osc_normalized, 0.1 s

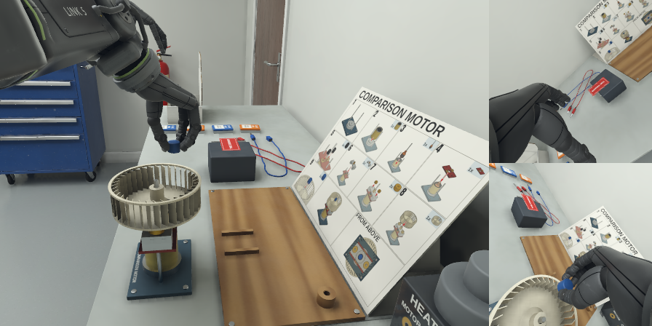R 467 -39 1074, 1 0 -100, 87 49 1, 12, tips 13 26 104, 19 51 106, 3 50 105, -11 44 102, -23 46 92. L 383 421 1169, 0 0 -100, -100 0 0, 81, tips 13 10 103, 18 -89 104, 3 -90 105, -11 -90 102, -24 -88 86. Base. Camera 487 -562 1266, 16 90 -40, 99 -16 4

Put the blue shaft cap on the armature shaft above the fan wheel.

[-0.029, -0.030, -0.056, 0.000, 0.000, 0.000, 1.00, 0.000, 0.000, 0.000, 0.000, 0.000, 0.000, 0.000, 0.000, 0.000, 0.000, 0.000, 0.000, 0.000, 0.000, 0.000, -0.002, 0.001, 0.000, 0.000, 0.000, 0.000, -1.00, 0.000, 0.000, 0.000, 0.000, 0.000, 0.000, 0.000, 0.000, 0.000, 0.000, 0.000, 0.000, 0.000, 0.000, 0.000, 0.000, 0.000, 0.000]
